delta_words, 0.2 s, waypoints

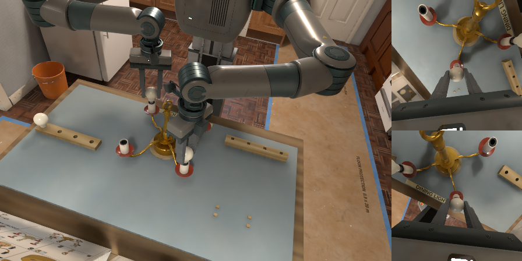R -96 616 734, -2 100 -1, -100 -2 -7, 42. L 35 615 472, 0 100 0, 62 0 79, 42. Base. Camera 757, 8 73 68, 99 -10 0

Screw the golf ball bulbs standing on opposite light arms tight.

R right 1 down 1 cw 32 tipright 1 close 7 L away 1 cw 32 close 8 B500500500
